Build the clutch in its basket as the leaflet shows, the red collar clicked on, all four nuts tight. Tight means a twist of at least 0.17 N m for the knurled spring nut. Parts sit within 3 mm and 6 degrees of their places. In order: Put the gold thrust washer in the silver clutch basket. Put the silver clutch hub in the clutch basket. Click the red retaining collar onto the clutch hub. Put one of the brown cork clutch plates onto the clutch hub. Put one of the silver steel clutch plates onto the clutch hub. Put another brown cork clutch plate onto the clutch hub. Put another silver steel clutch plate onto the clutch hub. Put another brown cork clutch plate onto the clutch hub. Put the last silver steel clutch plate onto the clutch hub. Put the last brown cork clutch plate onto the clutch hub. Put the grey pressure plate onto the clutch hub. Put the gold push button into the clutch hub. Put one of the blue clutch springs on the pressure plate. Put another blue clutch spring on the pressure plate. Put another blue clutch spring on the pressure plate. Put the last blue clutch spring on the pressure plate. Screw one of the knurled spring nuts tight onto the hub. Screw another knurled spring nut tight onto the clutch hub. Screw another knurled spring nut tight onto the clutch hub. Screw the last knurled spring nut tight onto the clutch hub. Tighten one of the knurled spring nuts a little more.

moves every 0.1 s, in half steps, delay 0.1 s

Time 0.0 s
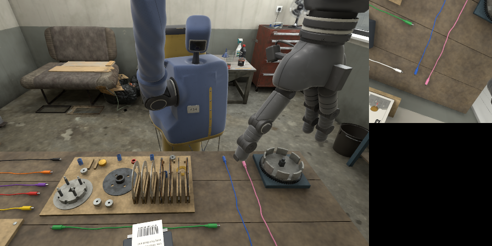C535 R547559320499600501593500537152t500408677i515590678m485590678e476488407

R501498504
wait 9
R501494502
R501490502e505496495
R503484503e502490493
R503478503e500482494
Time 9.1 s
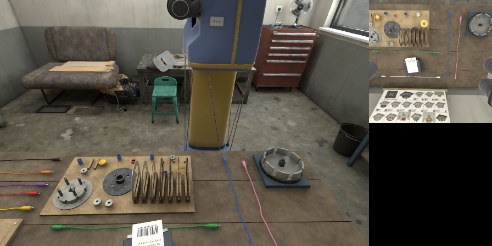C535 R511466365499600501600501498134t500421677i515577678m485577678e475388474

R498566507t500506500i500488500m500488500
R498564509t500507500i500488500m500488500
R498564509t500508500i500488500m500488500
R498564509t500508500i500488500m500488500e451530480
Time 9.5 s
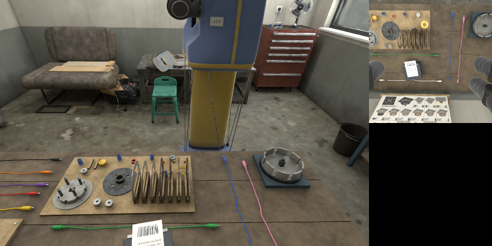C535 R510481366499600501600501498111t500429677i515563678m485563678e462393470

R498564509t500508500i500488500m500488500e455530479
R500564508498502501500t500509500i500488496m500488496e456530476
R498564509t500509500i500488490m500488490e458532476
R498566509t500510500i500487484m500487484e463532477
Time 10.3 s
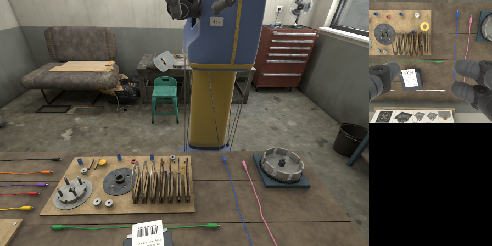C535 R508511369500600500600500497063t500451676i515537665m485537665e443407460

R500564508t500510492i500498498m500498498e475536476
R501564510t500510500i500493497m500493497e477534477
R498564509t500498502i500501500m500501500e475536476
R498566507t500499496i500501500m500501500e469546471
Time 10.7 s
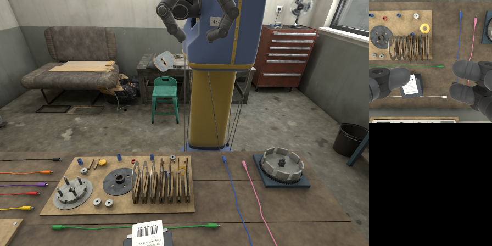C535 R507526370499600501600501496044t500466663i515533660m485533660e437415454

R497566505t500496496i500504501m500504501e469550469
R496566507t500499497e474544474
R498564507t500499498e474548474
R500566508e466564468
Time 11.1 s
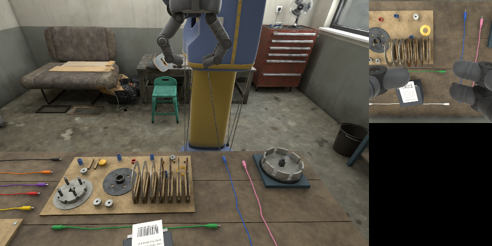C535 R506542371500600501600500496048t500464660i515534660m485534660e432424448

R498566509500502500500e469562469
R498566507e479548475
R498564507e486540477
R498566507498500501500e486540479
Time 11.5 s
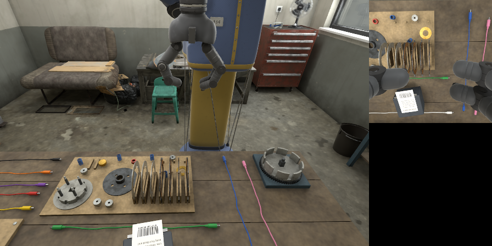C535 R505557372500600501600500495048t500464659i515534660m485534660e427435442

R498564507e482550478
R498562507e472568474
R498558507e475564476
R500554506e487546481
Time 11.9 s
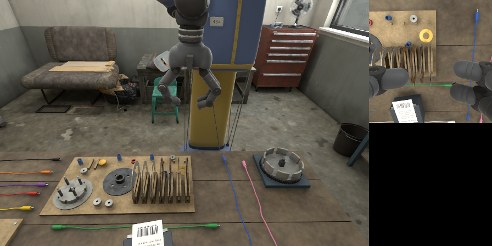C535 R504572373500600500600500495048t500464659i515534660m485534660e424446437

R502544506e494530487
R502536506e495526489
R501530504e495524491
R501524502e496520493
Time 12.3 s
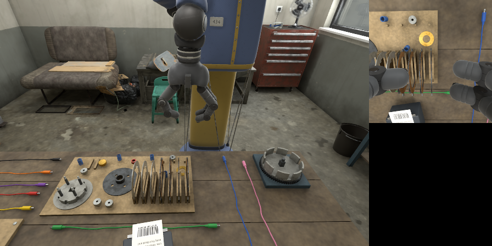C535 R503583374500600500600500495048t500464659i515534660m485534660e423453434

R501512502e497514495
Re496506499
hold
hold
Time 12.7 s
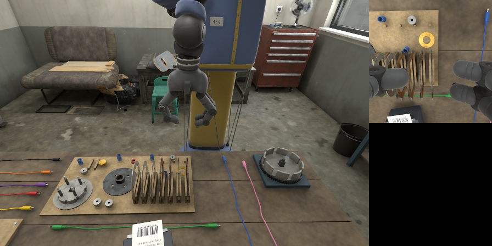C535 R503587374500600500600500495048t500464659i515534660m485534660e422455433

R502498501
R502498501
R505496503
hold
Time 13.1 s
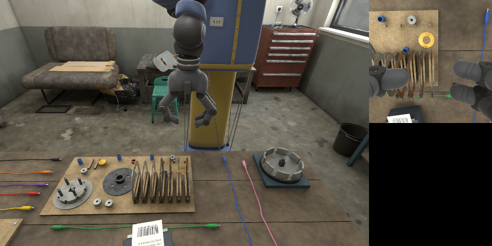C535 R503587374500600500600500495048t500464659i515534660m485534660e422455433

hold
hold
R504494507
R505498511
R503536510
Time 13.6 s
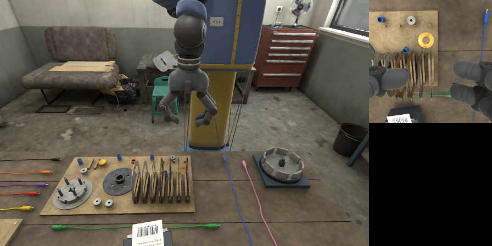C535 R504586375500600500600500495048t500464659i515534660m485534660e422455433

R498578507e496548478
R495600503500502500500e497560474
R492604502e495564474
R490602501e496566476
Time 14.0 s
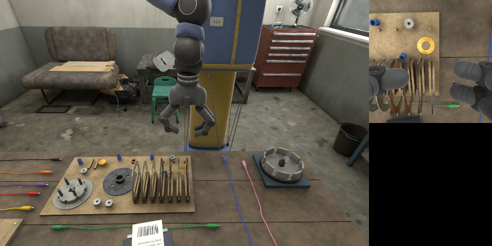C535 R503601376500600501600500495048t500464659i515535660m485535660e423463429

R490598501
R490590501e483588484
R492580500e478588489
R492562500
